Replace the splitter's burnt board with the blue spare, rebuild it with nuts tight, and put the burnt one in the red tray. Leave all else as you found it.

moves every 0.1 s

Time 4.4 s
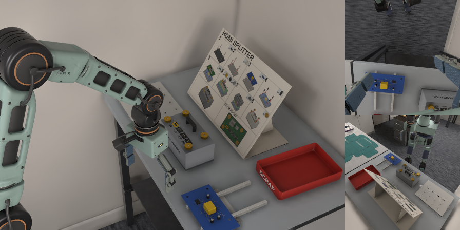C540 R487733469500600500426500567138e436607425

hold
B504501497
B513502489
B526504477
B539506466
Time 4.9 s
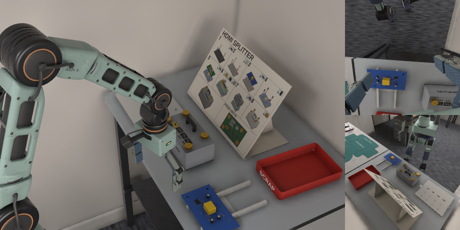C540 R493732471500600500428500569138e440607429

B548508459
B555508453
B560508448
B561508447
B559508448
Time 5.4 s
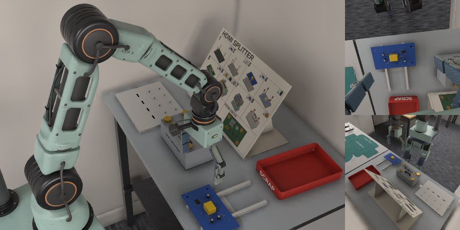C540 R523733479500600500442500581138e464607447

B555508452
B548507458
B538506467
B527504476
B514502487
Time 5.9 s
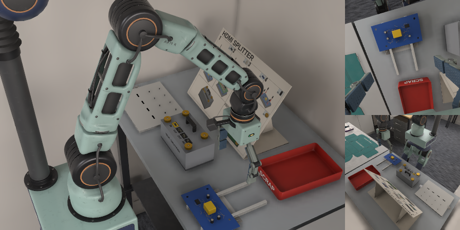C540 R548733481499600500454500589138e485607458

hold
hold
hold
hold
hold
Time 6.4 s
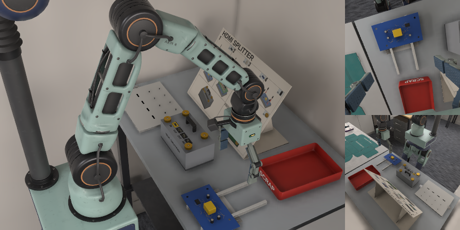C540 R549733481500600500455500589138e485607458

hold
R490500514500500500460
R480500529500500500460
R474500539500500500460
R473500542500500500460
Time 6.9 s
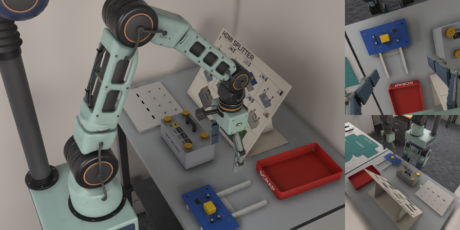C540 R540733494500600500455500589109e482606461

R472500543500500500460
R471500543500500500460
R470500543501499500460
R471500542501499501460
R472500543
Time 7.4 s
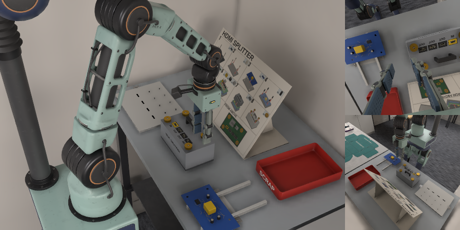C540 R526733515500600499454501589044e479606467

R472500543
R471500543501500500500
R472500543
R471500543
R471500542
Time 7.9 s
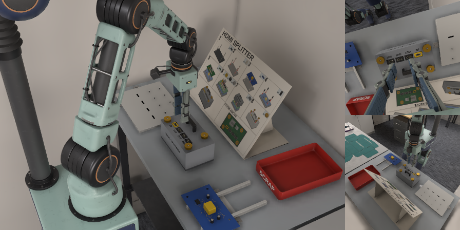C540 R510733539500600500454500589033e477609478

R471500542
R473503541
R479512531
R488519519
R495513508
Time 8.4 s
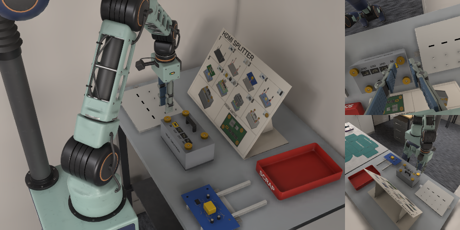C540 R498738558500600499454501589033e477615490

R499504502
hold
hold
R503513497
R505525495
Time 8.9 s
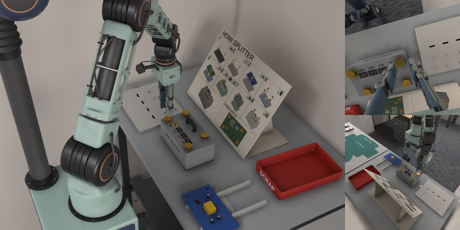C540 R498742557500600500454500589033e478616491

R504528495
R501524497
R500514499
hold
hold
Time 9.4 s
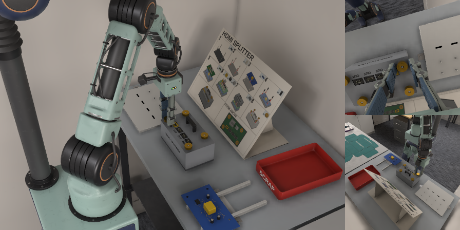C540 R499750556500600500454500589033e480620495

R500499500500500500481
hold
hold
hold
hold
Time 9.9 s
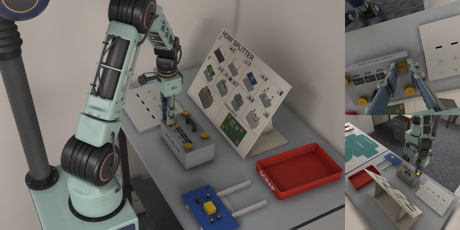C540 R499750556500600500454500589025e480620495

hold
hold
hold
R500500500500475500500
R500500500500450500500
R500500500500442500500
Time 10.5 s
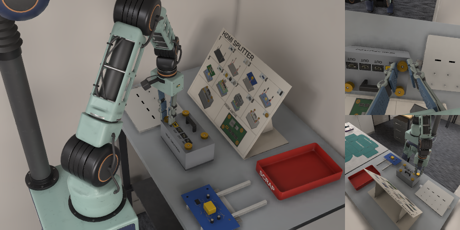C540 R499750556500600500418500557025e483620494

R500500500500441500500
R500500500500441500500
R500500500500441500500
R500500500500440500500
R500500500500442500500
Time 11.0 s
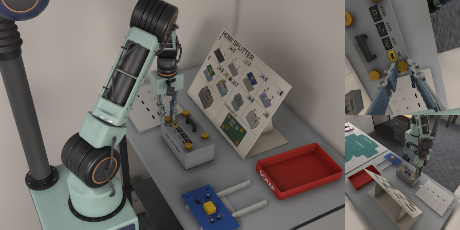C540 R499750556500600500408500460025e493622491

R500500500501442500500
R500500500501441500500
R500500500501441500500
R501500500501441499500
R501500500501441499500
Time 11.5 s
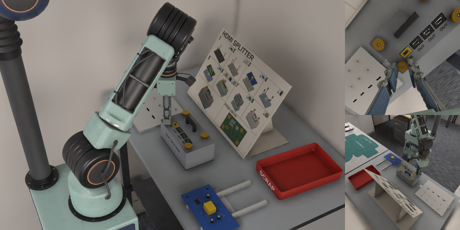C540 R499750556500600500507499400025e503626487

R501500500501441500500
R501500501500442500500e523514492
R501500501500446500510
R501499501501466500506
R499500500500488501500
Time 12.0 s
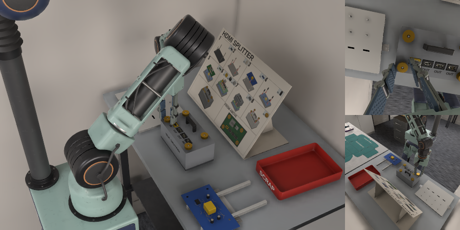C540 R500750556500600500580500440033e513632484

hold
R500501500500500500500
R500500500
hold
hold
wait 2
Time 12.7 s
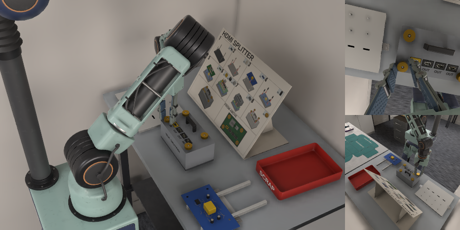C540 R499750556500600500580500441031e513633484

R500500500500525500500
R500500500500550500500
R499500500500558500500
R499500500500560500500
R500500500500560500500
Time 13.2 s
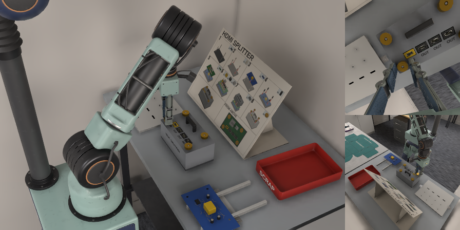C540 R499750556500600500523500403031e505627486

R500500500500559501500
R500500500500559501500
R501500500500559500500
R500500500500559500500
R500500500500559500500
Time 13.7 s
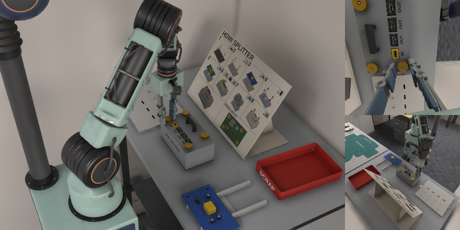C540 R499750556500600500415500447031e494622490

R500500500500559500500
R500500500500559500500
R500500500500559500500
R500500500500558501500
R500500500500558501500
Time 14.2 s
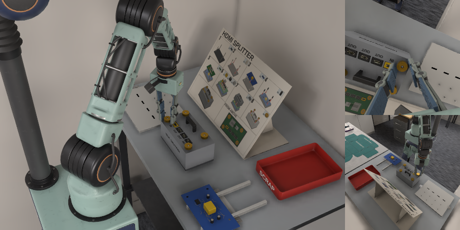C540 R499750556500600500416500554031e484620494

R501500500500559500500
R500500500500559500500
R500500500500559500500
R500500500500560500500e487500505
R500500500500558500500
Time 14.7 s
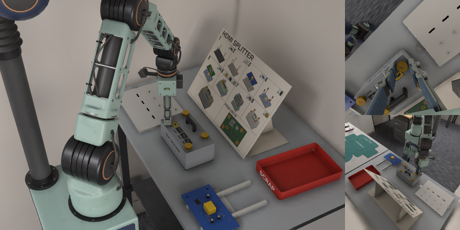C540 R499750556500600500512500599031e475619497

R501500499500559501500
R500500500500559501500
R500500500500559500500
R500500500500554500488
R500500500500533500500
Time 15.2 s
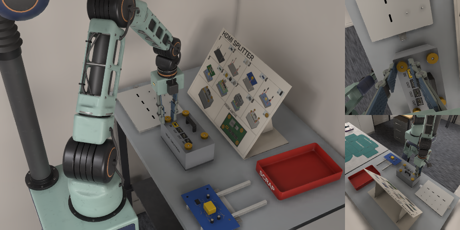C540 R499750556500600500594500535031e467620501

hold
R501500500
R501500500500496500500
R501500500500475499500
R501500500500452499500
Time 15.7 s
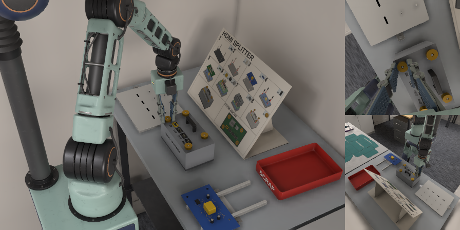C540 R499750556500600500592500539024e467620500

R501500500500442500500
R501500500500442500500
R501500500500440499500
R501500500500441499500
R501500500500441500500
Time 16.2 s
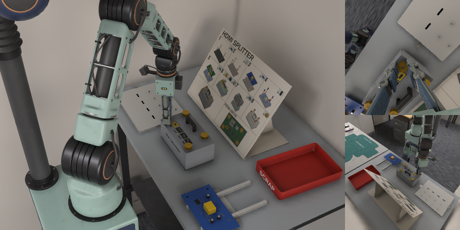C540 R499750556500600500505500600023e476619497

R501500501500441500500
R501500501500440500500
R501500501500441500500
R501500501500442500500
R501500501500441500500
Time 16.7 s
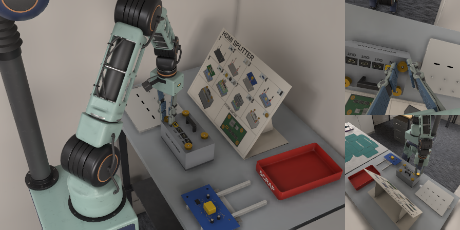C540 R499750556500600500419500558023e485620493

R500500501500440500500
R500500501500440500500
R500500501500441500500
R500500501501441500500
R500500501501441500500
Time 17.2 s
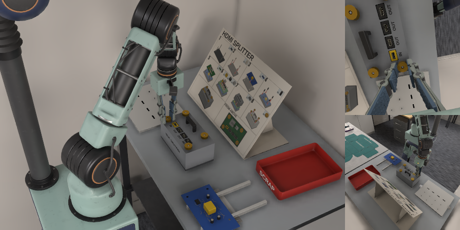C540 R499750556500600500419500441023e495622490

R500500500500442500500
R500500500500442500500
R500499500501440500500e522510491
R500499500501440500500
R500499500500441500500
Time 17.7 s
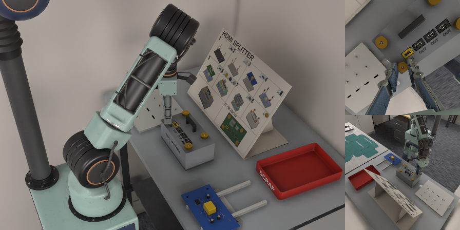C540 R499750556500600500507500400023e505627486

R500499500500441500500
R500499500500445500510
R500499500500465500507
hold
hold
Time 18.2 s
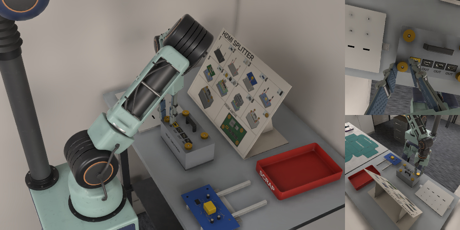C540 R499750556501600500580499441031e512632484

hold
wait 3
R500501499
hold
hold
hold
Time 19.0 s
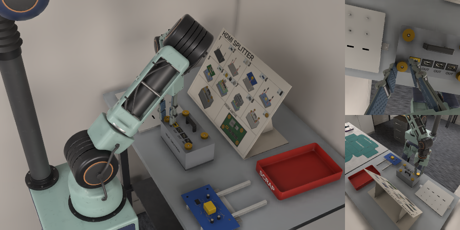C540 R499750556500600500580500440031e512632484

R499500500500524500500
R499500500500549500500
R499499500500559500500
R500499500500559500500
R500500500500560500500
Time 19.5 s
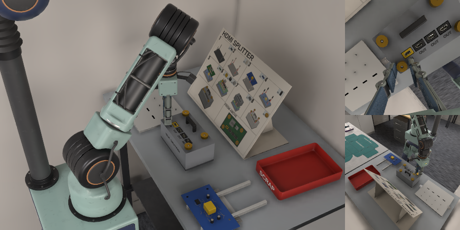C540 R499750556500600500501500400031e504627486

R499500501500559500500
R500500501501559500500
R500500500500559500500e484493505
R500500500500558501500
R500500500500559501500
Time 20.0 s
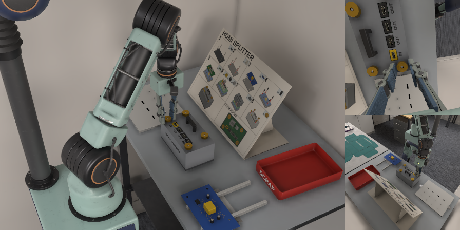C540 R499750556500600500410500457031e494622490

R500500500500559500500
R500500500500559500500
R500500500500559500500
R500500500500559500500
R500500500500559500500
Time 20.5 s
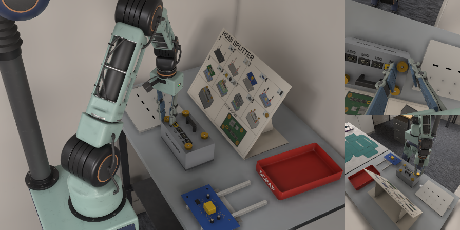C540 R499750556500600500422500562031e484620493

R500500500500559500500
R500500500500559501500
R501500500500559501500
R501500500500559500500
R500500500500558500500
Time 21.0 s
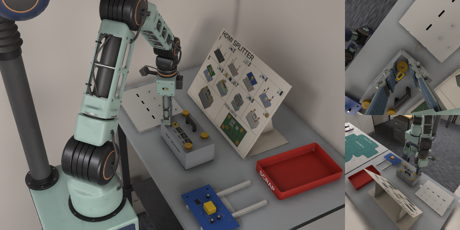C540 R499750556500600500512500599031e475619497

R500500500500559500500
R500500499500559500500
R500500499500559500500
R500500499500554500488
R500500500500533500500
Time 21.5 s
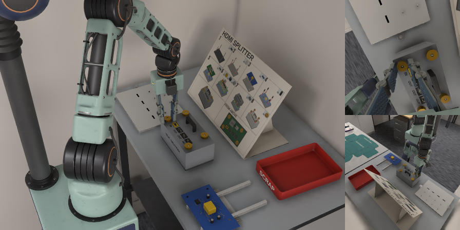C540 R499750556500600500596500529026e466620501

R500500500500512500500
hold
R500500500500496500500
R500500501500474500500
R500500501500452500500
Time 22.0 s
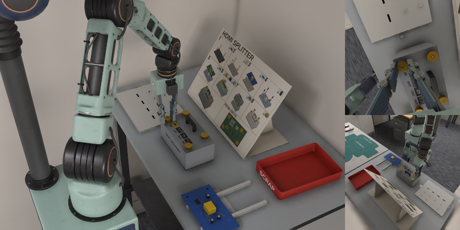C540 R499750556500600500587500549025e467620500

R500500501500442500500
R500500501500441500500
R499500501500441500500
R499500500500442500500e520500492
R499500500500441500500
